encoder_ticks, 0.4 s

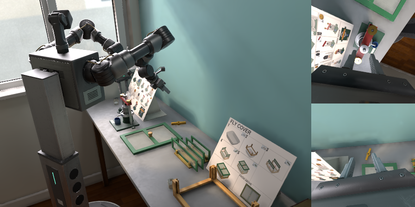R joints 111 22 -132 121 -69 -36 28, 562 -270 267, 59 -22 -77, -36 -93 -1, 50. L joints 111 -1 -125 98 -50 15 -99, 490 23 245, 0 -3 -100, -95 31 -1, 40. Torso joints 854. Base. Camera -926 -1328 1002, 72 56 -41, 58 -81 -7
3307,2302,544,3429,1265,1642,2370,50,3309,2034,621,3168,1480,2224,918,40,854,0,0,2048

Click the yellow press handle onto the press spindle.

3133,2295,594,3175,1284,1710,2348,50,3328,2222,644,3208,1523,2242,959,40,855,0,0,2048
